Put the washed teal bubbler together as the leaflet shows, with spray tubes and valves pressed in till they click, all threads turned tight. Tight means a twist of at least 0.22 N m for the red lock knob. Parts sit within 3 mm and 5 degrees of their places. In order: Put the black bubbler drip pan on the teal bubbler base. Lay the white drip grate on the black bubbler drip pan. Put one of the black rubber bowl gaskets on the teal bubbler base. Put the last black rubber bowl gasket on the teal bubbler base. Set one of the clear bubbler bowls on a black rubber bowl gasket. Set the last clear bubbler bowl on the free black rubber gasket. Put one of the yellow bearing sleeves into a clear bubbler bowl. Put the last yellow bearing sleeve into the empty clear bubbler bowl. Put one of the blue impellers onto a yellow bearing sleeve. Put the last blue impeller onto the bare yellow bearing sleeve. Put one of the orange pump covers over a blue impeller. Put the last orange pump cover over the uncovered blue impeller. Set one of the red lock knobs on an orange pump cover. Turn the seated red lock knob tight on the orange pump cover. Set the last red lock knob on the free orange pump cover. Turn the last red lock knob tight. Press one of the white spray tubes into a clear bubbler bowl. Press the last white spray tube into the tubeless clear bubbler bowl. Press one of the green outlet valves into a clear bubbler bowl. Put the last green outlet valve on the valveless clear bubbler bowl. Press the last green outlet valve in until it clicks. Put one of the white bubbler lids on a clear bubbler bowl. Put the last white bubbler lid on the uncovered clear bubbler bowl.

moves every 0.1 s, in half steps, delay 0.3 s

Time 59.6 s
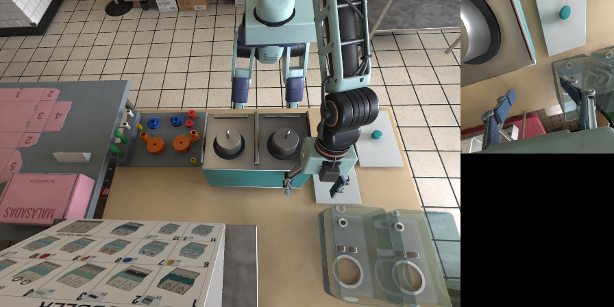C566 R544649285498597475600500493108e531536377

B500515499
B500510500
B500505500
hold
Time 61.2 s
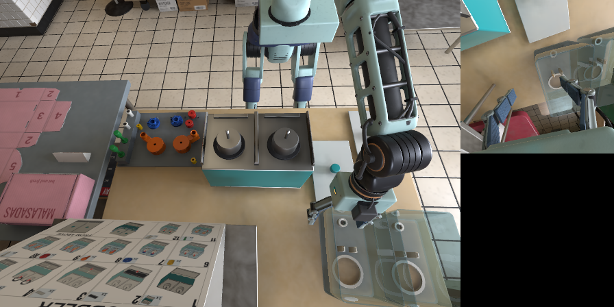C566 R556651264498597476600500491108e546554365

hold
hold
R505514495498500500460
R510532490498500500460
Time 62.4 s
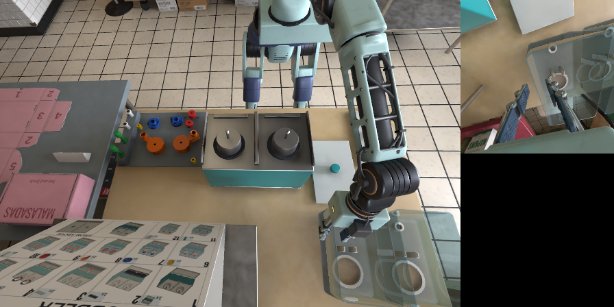C566 R558663259498597475600500491044e548567359

hold
R500500500500500500464
hold
hold
hold
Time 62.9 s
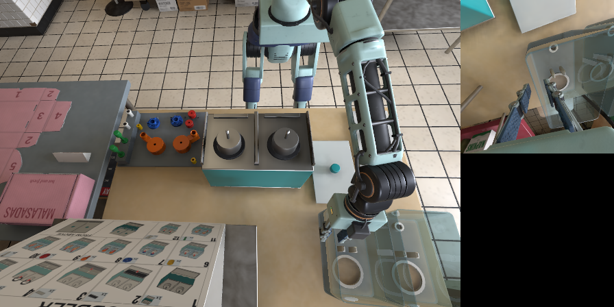C566 R558665258498597474600500491036e548570358

hold
hold
hold
hold
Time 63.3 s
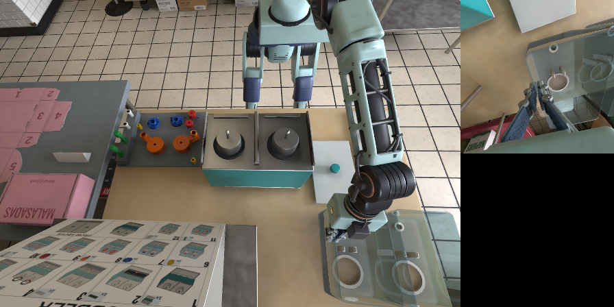C566 R558666258498597474600500491005e548570358

R498480502
R496456509
R489426516500500500500
R489406525
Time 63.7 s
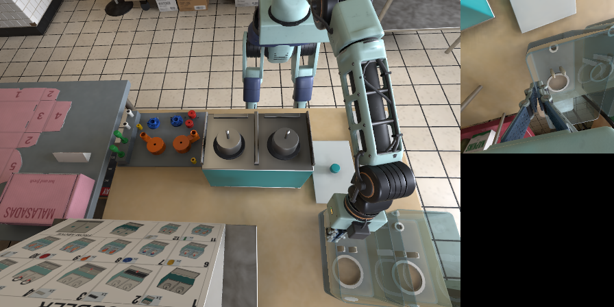C566 R558666258498597474600500492002e548570358

R482392534
R481390538499498496500
R479388541
R478388541
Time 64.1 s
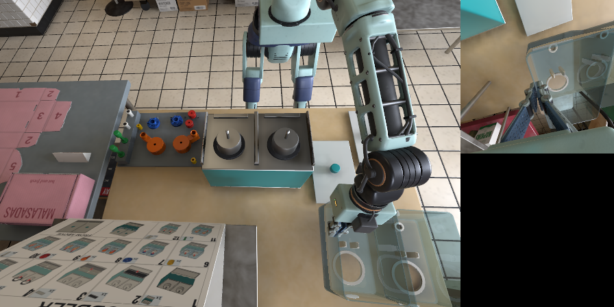C566 R556652261497597475600501492002e547559362

R479388541
R479390541497500496500
R476394545
R472400552
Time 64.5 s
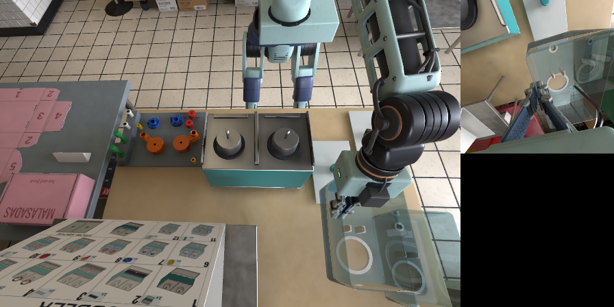C566 R551629270497597475600501493002e543541373

R464412566499498496500
R458426578
R452432585
R454438587
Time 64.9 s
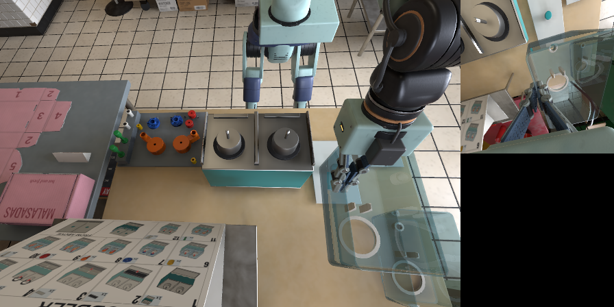C566 R546607280498597475600500493002e540528385

R453456591500498498500
R448472596499498496500
R444482599
R443486603
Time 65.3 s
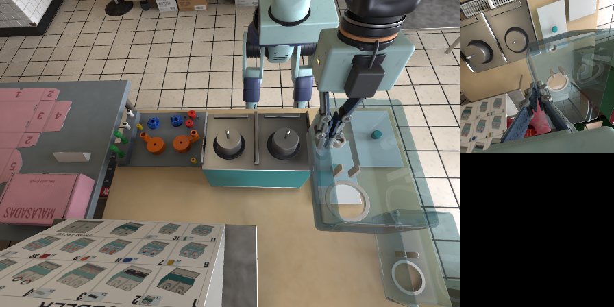C566 R536592298499597474600499494002e537515403

R446488600500498498500
R446490598501498496500
R450492587
R459500571500500498500
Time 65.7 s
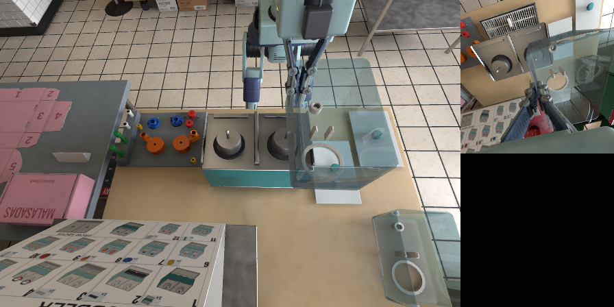C566 R524588319501597474600498495002e538507423

R473518550
R483534530
R491552514
R497558505
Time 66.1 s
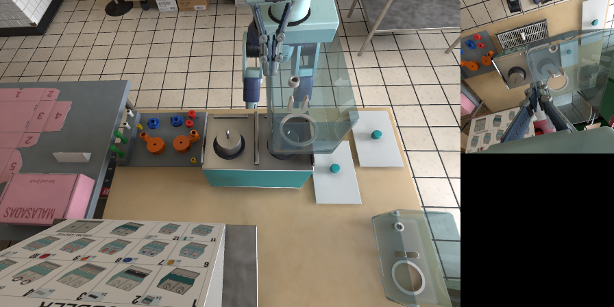C566 R513588338502597474600497497002e541505438

R500554502
R500542500
R500522500
R500504502499500496500
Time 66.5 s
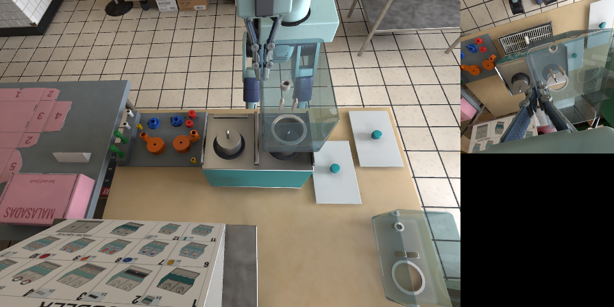C566 R511599342501597474600498496002e541505439

R500496502
hold
R500498500497500496500
R502498500498500498500
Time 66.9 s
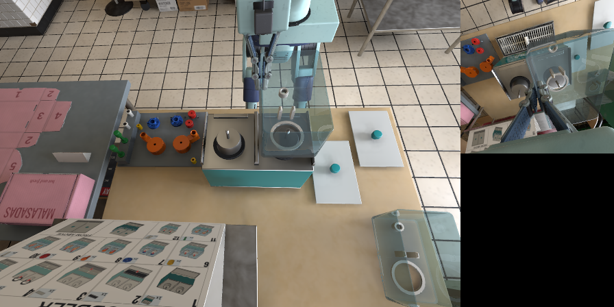C566 R511605342501597475600498497002e540505436

R502500500498502502500
R504506499
R502512500500500498500
R500516500
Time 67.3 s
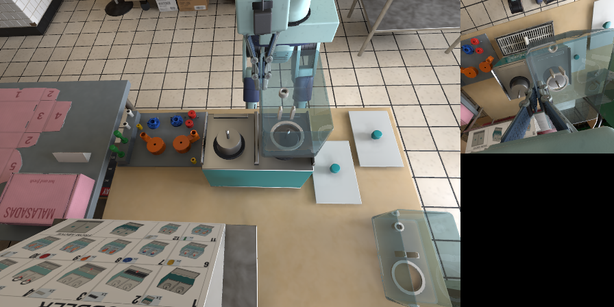C566 R511605342501597474600498497002e540505436

R500522500
R500528502
R500532500
R500528500
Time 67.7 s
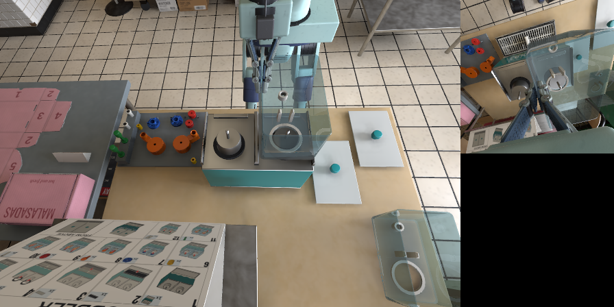C566 R511608342500597475600499496002e540505435

R500518500
R500506502
hold
hold
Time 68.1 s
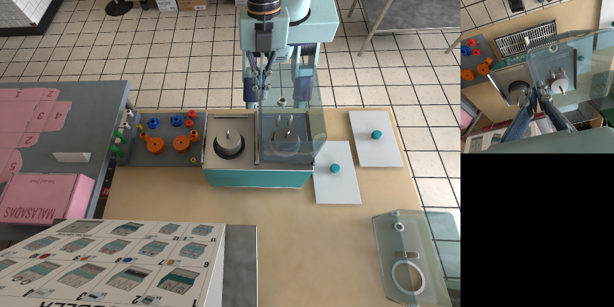C566 R511615342500597475600499496002e538506432

R500506502500500500512
hold
R500504500500500500500
hold
hold
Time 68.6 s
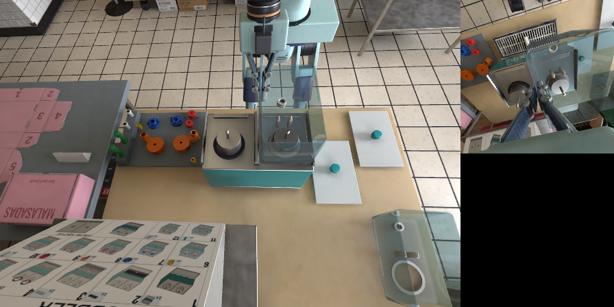C566 R511616342500597475600499496002e538506432

hold
R502476498500500500518
R505450495
R514432487498500500500
R524430477
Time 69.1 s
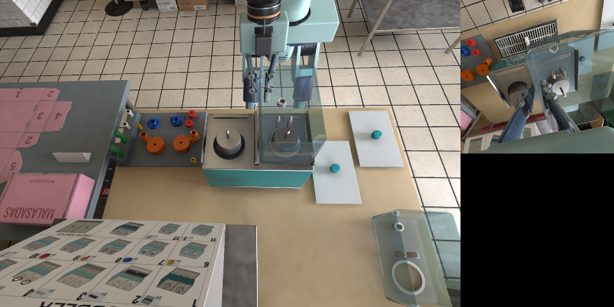C566 R511617342500597475600499496018e538506432

R537446462498500500500
R551468447496500501500
R566488432494500501500
R574498422494502501500
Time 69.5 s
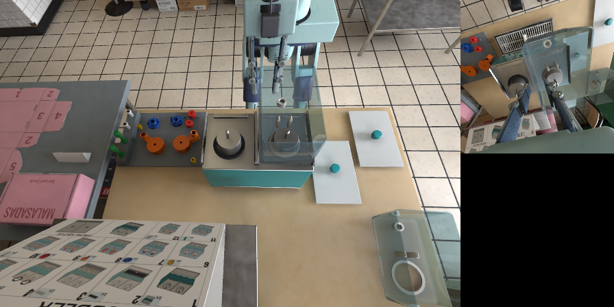C566 R514604339499597474600499496036e541505436

R579502417494502499500
R579502415492500500500
R579504417492500500500
R580504419492500502500e498520437
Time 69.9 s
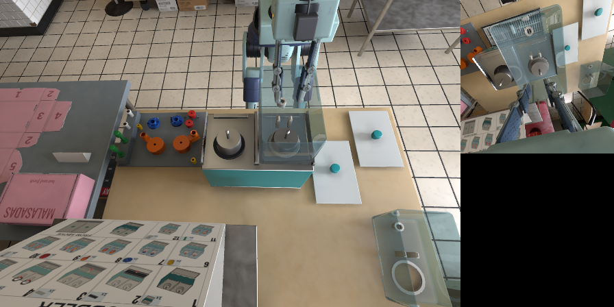C566 R527599326498596471600500495036e540506429

R578512421492500502500e501522435
R567522428492502500500e510524437
R566542430492500500500
R560560433494500499500
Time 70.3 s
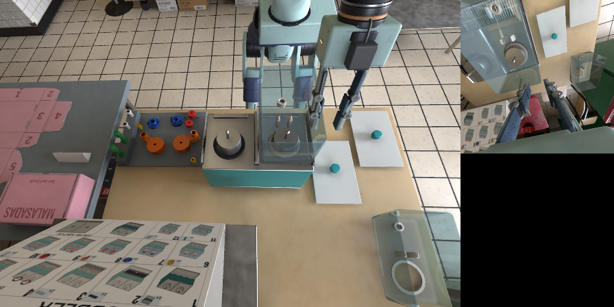C566 R545600307498594466600500495036e540510415

R562572433494500501500
R559572435492500502500
R559570437492500500500
R559572437494502499500
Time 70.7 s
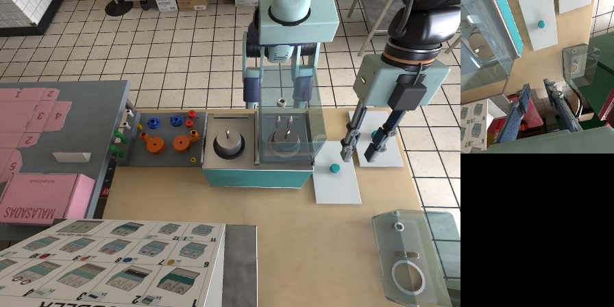C566 R560608292498593462600500494036e543516400

R561574435494500501500
R559572435492500502500
R559570435
R559570435494500499500
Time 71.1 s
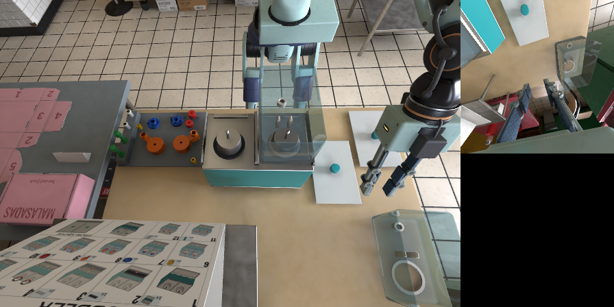C566 R572622280497591459600500494036e551528385

R559570435492500500500
R554566441492500502500
R543554451494500501500
R531540463
